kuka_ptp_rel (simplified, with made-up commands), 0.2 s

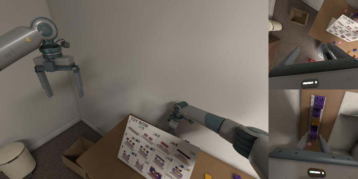R joints 67 29 -80 61 -103 70 -25, 752 -236 849, 9 13 -99, -83 56 0, 47. L joints 98 47 -70 96 -81 115 -128, 598 313 1279, 0 0 -100, 0 -100 0, 128. Torso joints 818. Base. Camera 147 2 1568, 86 1 -50, 2 -100 0

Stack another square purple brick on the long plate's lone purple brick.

R: PTP_REL {A1 -0.01, A2 0.06, A3 0.01, A4 0.12, A5 -0.03, A6 0.00, A7 0.07}
R: GRIP(54.7)
L: PTP_REL {A1 0.01, A2 0.03, A3 0.02, A4 0.09, A5 0.03, A6 0.00, A7 0.06}
